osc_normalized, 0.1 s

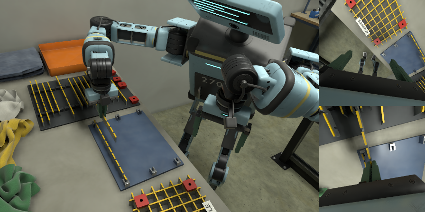R 446 -390 82, 0 -2 -100, -82 57 -1, 3. L 540 59 257, 0 0 -100, 0 -100 0, 110. Base. Camera 1065 76 730, -74 -28 -61, -42 90 10

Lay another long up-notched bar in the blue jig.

[0.019, 0.149, 0.000, 0.000, 0.000, 0.000, 0.99, 0.000, 0.000, 0.000, 0.000, 0.000, 0.000, -1.00, 0.000, 0.000, 0.000]
